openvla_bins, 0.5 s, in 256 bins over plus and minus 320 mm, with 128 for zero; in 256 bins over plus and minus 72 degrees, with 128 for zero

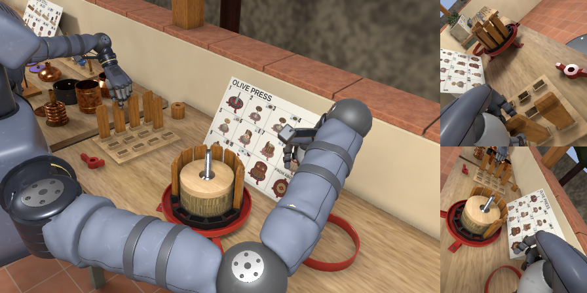R 163 62 838, -4 83 56, -27 -55 79, 49, tips 15 3 125, 15 90 125, 6 44 75, -10 40 66, -22 39 60. L -377 -159 1440, -5 83 56, -67 -44 60, 16, tips 15 -24 124, 15 -66 126, 6 -44 74, -10 -40 66, -21 -39 60. Base. Camera 833, 4 -83 -56

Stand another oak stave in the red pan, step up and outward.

128 128 128 128 128 128 130 128 128 128 128 128 128 128 128 128 128 128 128 128 128 128 128 130 129 128 128 128 0 128 124 127 129 134 127 128 128 127 128 128 127 128 128 127 128 128 128
